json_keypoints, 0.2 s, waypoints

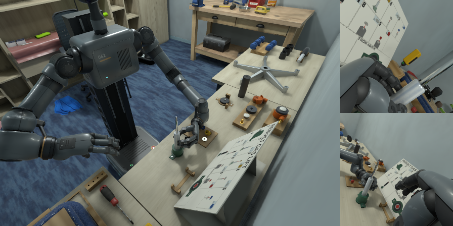R 507 -319 1041, 5 42 -91, 58 73 36, 96, tips 17 -13 122, 29 106 123, 6 107 125, -18 107 121. L 579 -17 880, -35 -94 0, -94 35 0, 21, tips 16 -28 123, 25 -65 124, 6 -66 124, -14 -43 56. Base. Camera 925 -381 1525, -53 49 -69, 70 71 -4
{"right": {"points": [501.9, -368.6, 1150.0, 474.0, -361.1, 1019.9, 540.8, -276.2, 1062.3], "thumb": [16.9, -12.7, 121.9], "index": [29.1, 106.0, 123.5], "middle": [5.6, 107.0, 124.6], "ring": [-18.0, 106.8, 121.1]}, "left": {"points": [620.0, 95.6, 879.8, 559.3, -10.0, 879.9, 597.8, -24.1, 880.1], "thumb": [16.5, -28.0, 123.4], "index": [25.2, -65.4, 124.4], "middle": [5.6, -65.7, 124.0], "ring": [-13.6, -43.0, 56.3]}, "base": [0.0, 0.0, 0.000]}

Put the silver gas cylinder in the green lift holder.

{"right": {"points": [501.3, -368.5, 1150.3, 473.5, -361.0, 1020.2, 540.3, -276.1, 1062.6]}, "left": {"points": [619.6, 95.6, 880.6, 558.1, -9.7, 880.8, 598.1, -24.4, 881.1], "thumb": [16.5, -26.8, 123.5], "index": [25.2, -66.8, 124.4], "middle": [5.6, -67.2, 124.0], "ring": [-13.5, -43.0, 56.2]}}
